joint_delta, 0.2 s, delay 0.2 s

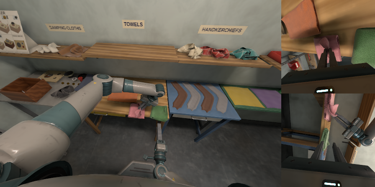R joints -9 26 -63 117 -80 -66 -2, 421 -94 821, 99 -1 -11, 11 0 99, 40. L joints 73 5 -102 83 69 -103 79, 567 52 823, 2 47 -88, -3 -88 -47, 9. Torso joints 763. Base. Camera 133 7 1487, 67 7 -74, 10 -100 0

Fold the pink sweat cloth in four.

L497522522524501530497522
